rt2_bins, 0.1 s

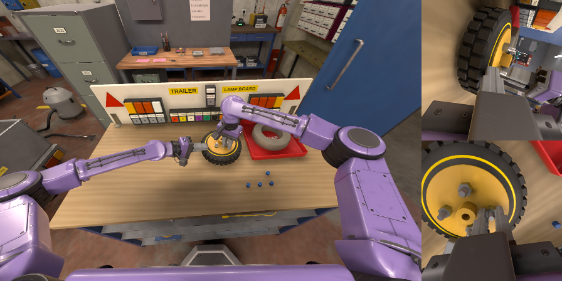R 543 -82 73, 0 0 -100, -52 -85 0, 16. L 541 23 67, 37 -85 -36, 14 -33 93, 0. Base. Head -1 48. Camera 127 -1 569, 67 -1 -74, -1 -100 0

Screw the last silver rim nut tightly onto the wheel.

0 128 127 128 128 128 135 184 128 128 128 128 128 128 255 128 128 128 128 128
